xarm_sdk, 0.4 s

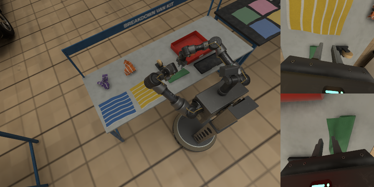R 571 -60 60, 0 0 -100, -98 -21 0, 28. L 514 207 146, 37 1 -93, 93 1 37, 28. Base. Camera -134 696 1407, 43 -15 -89, -48 -87 -9
right.set_servo_cartesian([570.9, -60.2, 60.1, -179.8, -0.1, -77.9])
right.set_gripper_position(218)
left.set_servo_cartesian([514.3, 207.0, 145.6, 158.0, -0.2, 90.5])
left.set_gripper_position(217)
base.move(0.0, 0.0, 0.0)

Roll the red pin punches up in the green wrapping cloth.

right.set_servo_cartesian([567.4, -53.2, 59.9, -179.8, -0.1, -59.3])
left.set_servo_cartesian([514.4, 206.9, 145.6, 158.0, -0.2, 90.5])
